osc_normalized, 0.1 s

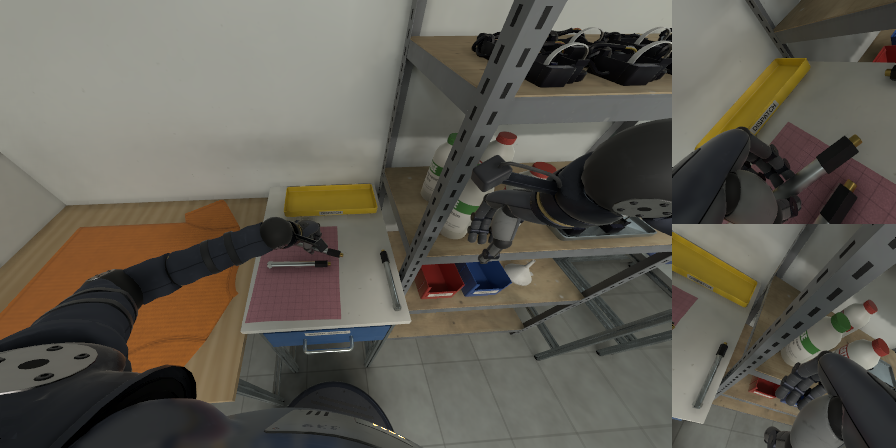R 396 -179 322, -14 0 -99, 99 1 -14, 31, tips 15 24 124, 21 70 125, 4 70 125, -12 71 122, -28 72 109. L 519 170 54, 4 -5 -100, -98 17 -5, 14, tips 15 -32 124, 21 -60 126, 4 -60 125, -13 -58 122, -28 -56 109. Base. Camera 127 16 633, 65 13 -75, 20 -98 0

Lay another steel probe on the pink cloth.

[0.000, 0.000, 0.000, 0.000, 0.000, 0.000, 0.35, 0.000, 0.000, 0.000, 0.000, 0.000, 0.000, 0.000, 0.000, 0.000, 0.000, 0.000, 0.000, 0.000, 0.000, 0.000, 0.009, 0.063, 0.000, 0.005, 0.001, 0.111, 1.00, 0.000, 0.000, 0.000, 0.000, 0.000, 0.000, 0.000, 0.000, 0.000, 0.000, 0.000, 0.000, 0.000, 0.000, 0.000, 0.000, 0.000, 0.000]
